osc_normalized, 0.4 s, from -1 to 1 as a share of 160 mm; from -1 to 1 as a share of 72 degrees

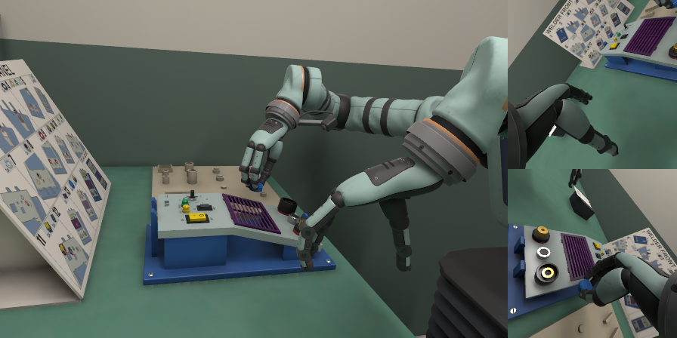R 557 -177 78, 15 3 -99, 71 70 12, 16, tips 13 25 104, 21 53 105, 6 53 106. L 503 132 104, 0 0 -100, -99 15 0, 81, tips 13 10 103, 17 -88 105, 3 -88 105. Base. Camera 661 447 294, -15 -94 -29, -99 13 7

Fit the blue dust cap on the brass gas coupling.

[-0.305, 0.476, 0.001, 0.032, -0.057, -0.170, 0.97, 0.000, 0.000, 0.000, 0.000, 0.000, 0.000, 0.000, 0.000, 0.000, 0.000, 0.000, 0.000, 0.000, 0.000, 0.000, -1.00, 0.000, 0.000, 0.000, 0.000, 0.000, 0.000, 0.000, 0.000, 0.000, 0.000, 0.000, 0.000]
